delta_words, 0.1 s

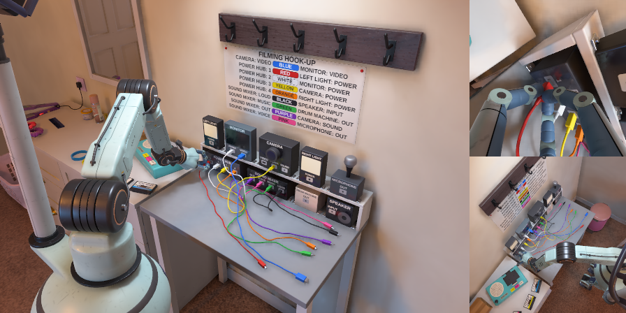R -159 811 1331, 55 56 62, 83 -42 -36, 4, tips 0 -15 145, 0 0 140, -12 7 146. Base. Camera 863, -2 51 86, 100 4 0

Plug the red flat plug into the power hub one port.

R right 3 down 2 away 1 tipaway 0 close 4t500515492i501500500m515483488 B500500500
